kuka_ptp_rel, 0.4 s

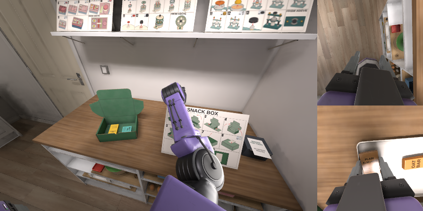R joints 118 43 -52 58 54 -61 1, 347 -783 30, 6 -14 -99, -90 -44 1, 51. L joints 108 44 82 118 -66 -98 105, 484 112 166, 34 0 -94, -1 -100 0, 60. Torso joints 747. Base. Head -59 36. Camera 95 -75 618, 42 -69 -59, -86 -52 0

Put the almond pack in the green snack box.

R: PTP_REL {A1 5.13, A2 -3.07, A3 -3.62, A4 3.18, A5 -0.54, A6 -2.05, A7 0.95}
R: GRIP(46.2)
L: PTP_REL {A1 -0.03, A2 0.24, A3 0.01, A4 0.15, A5 -0.07, A6 0.06, A7 -0.09}
